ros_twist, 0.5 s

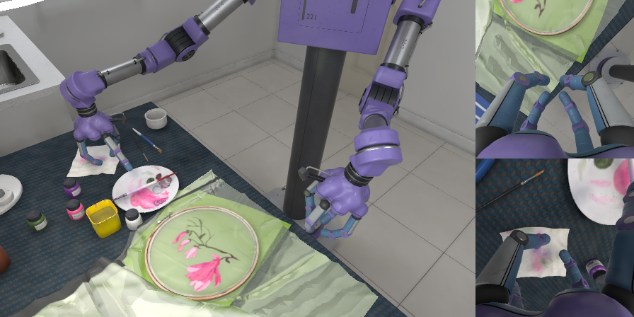R 564 -660 51, 2 9 -100, 94 -34 -1, 33, tips 0 -26 179, 146 0 157, 0 27 179, -145 0 158. L 690 100 144, 6 -29 -96, -56 -80 21, 35, tips 0 27 179, 27 0 179, 0 -27 179, -26 0 179. Camera 1280 70 844, -72 -23 -66, -32 95 1

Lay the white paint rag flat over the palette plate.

right_twist: {linear: {x: 0.018, y: 0.008, z: -0.039}, angular: {x: 0.02, y: -0.02, z: 0.00}}
right_gripper: {position: 0.033}
right_thumb: {thumb_x: 0.000, thumb_y: 0.000, thumb_z: 0.000}
right_index: {index_x: -0.002, index_y: 0.000, index_z: 0.001}
right_middle: {middle_x: 0.000, middle_y: 0.000, middle_z: 0.000}
right_ring: {ring_x: 0.000, ring_y: 0.000, ring_z: 0.000}
left_twist: {linear: {x: 0.000, y: 0.000, z: 0.000}, angular: {x: 0.00, y: 0.00, z: 0.00}}
left_gripper: {position: 0.035}
left_thumb: {thumb_x: 0.000, thumb_y: 0.000, thumb_z: 0.000}
left_index: {index_x: 0.000, index_y: 0.000, index_z: 0.000}
left_middle: {middle_x: 0.000, middle_y: 0.000, middle_z: 0.000}
left_ring: {ring_x: 0.000, ring_y: 0.000, ring_z: 0.000}
